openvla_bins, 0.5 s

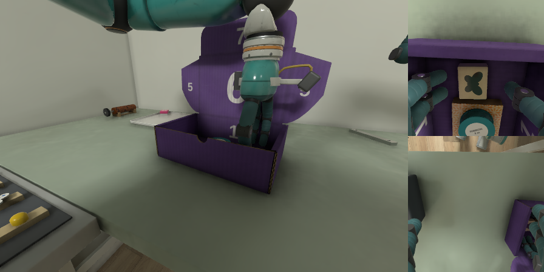R 220 -45 85, -15 89 43, -92 -28 28, 126, tips 0 -75 145, 12 74 147, -12 73 147. L 93 18 300, 1 94 35, -53 30 -79, 68, tips 0 43 146, 12 -42 147, -12 -42 147. Base. Head 46 20. Camera 961, 0 -94 -34

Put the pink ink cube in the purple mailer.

128 128 128 128 128 128 255 128 128 128 128 128 128 128 128 128 128 45 97 130 133 131 138 128 128 128 128 128 128 128 128 128 128 128 128 128 128
